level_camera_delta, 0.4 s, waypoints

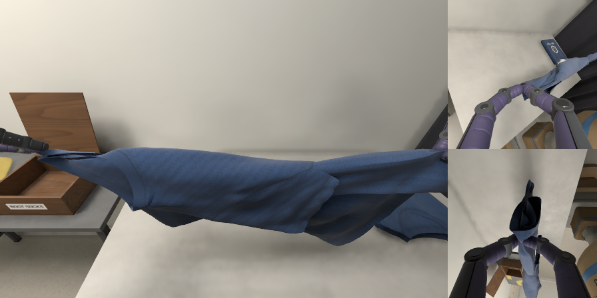R 356 175 239, -35 91 23, -13 19 -97, 0, tips 0 -10 144, 0 7 143. L -302 169 242, 67 57 47, 74 -52 -43, 0, tips 0 8 148, 0 -6 147. Base. Head 0 35. Camera 590, 0 58 81, 100 0 0

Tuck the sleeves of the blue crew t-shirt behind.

R499553492498499500499t500524485i500468478 L498551493498500500500t500465477i500546464 B500500500 E500501
